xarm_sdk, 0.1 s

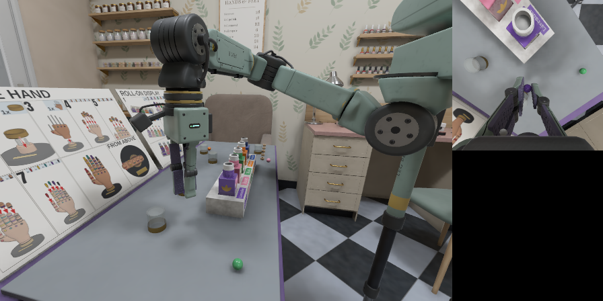R 644 183 90, 0 0 -100, -71 70 0, 13. Base. Camera 497 505 263, 21 -94 -28, -97 -22 1
arm.set_servo_cartesian([643.7, 183.1, 90.2, 179.9, 0.2, -134.5])
arm.set_gripper_position(95)
base.move(0.0, 0.0, 0.0)

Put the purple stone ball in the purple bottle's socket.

arm.set_servo_cartesian([626.2, 162.5, 126.5, 179.9, -0.1, -134.5])
arm.set_gripper_position(2)
